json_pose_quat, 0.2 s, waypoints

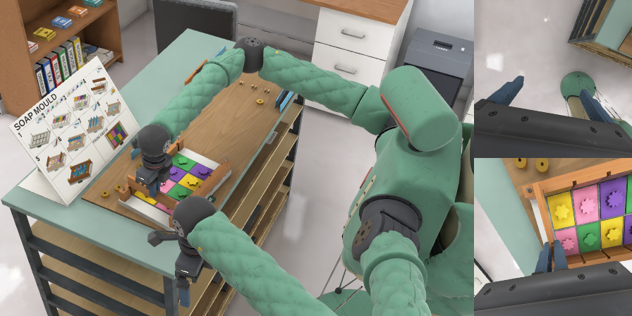R 733 170 107, 6 -2 -100, -23 -97 1, 7. L 467 509 263, 0 0 -100, 0 -100 0, 110. Base. Camera 202 1159 1289, 20 -70 -68, -95 -32 5
{"right": {"position": [0.733, 0.170, 0.107], "rotation": [0.007, 0.993, -0.117, 0.032], "gripper": 0.007}, "left": {"position": [0.467, 0.509, 0.263], "rotation": [0.001, 1.000, 0.000, -0.001], "gripper": 0.110}, "base": [0.000, 0.000, 0.000]}

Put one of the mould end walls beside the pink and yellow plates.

{"right": {"position": [0.733, 0.170, 0.106], "rotation": [0.007, 0.993, -0.113, 0.032], "gripper": 0.000}, "left": {"rotation": [0.000, 1.000, 0.000, -0.001]}}
